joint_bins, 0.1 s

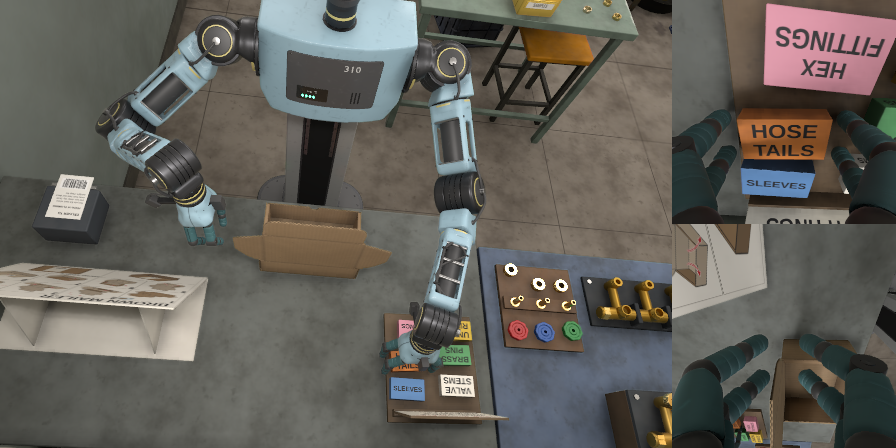R joints 42 47 -25 119 76 -116 -130, 424 -222 184, 5 17 -98, -100 1 -5, 26, tips 18 -21 131, 19 21 131, -19 22 131, -19 -21 132. L joints 57 17 -40 52 39 -90 -67, 631 226 29, 12 1 -99, -9 100 0, 90, tips 19 53 131, 19 -53 131, -19 -53 132, -19 53 131. Torso joints 693. Base. Camera 832 -50 1062, -45 9 -89, -4 99 12

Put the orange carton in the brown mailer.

128 128 128 128 128 128 128 59 128 128 128 128 128 128 128 128 128 128 128 128 128 128 128 128 128 128 128 200 128 126 128 128 130 128 128 130 128 128 126 128 128 128 128 128
